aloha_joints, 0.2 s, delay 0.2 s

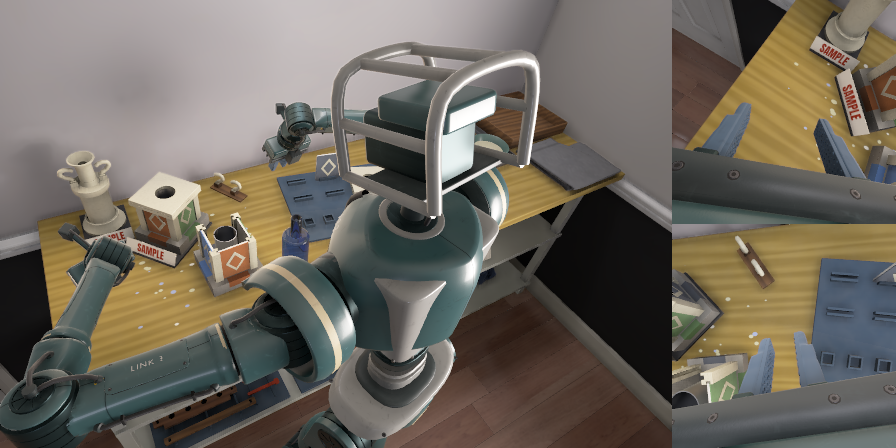R joints 79 37 -76 103 -121 90 69, 541 -150 229, 44 -5 -90, -11 -99 0, 23. L joints 76 72 -88 112 -131 55 57, 534 355 181, 65 5 -76, 8 -100 0, 70. Torso joints 488. Base. Camera -214 457 968, 47 -54 -70, -70 -71 9
[1.329, 1.265, -1.529, 1.951, -2.291, 0.962, 0.999, 0.64, 1.385, 0.645, -1.325, 1.805, -2.117, 1.578, 1.203, 0.21, 0.488, 0.000, 0.000, 0.000]

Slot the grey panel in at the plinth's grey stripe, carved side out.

[1.328, 1.265, -1.529, 1.950, -2.291, 0.962, 0.998, 0.63, 1.381, 0.658, -1.306, 1.712, -2.110, 1.671, 1.373, 0.21, 0.488, 0.000, 0.000, 0.000]
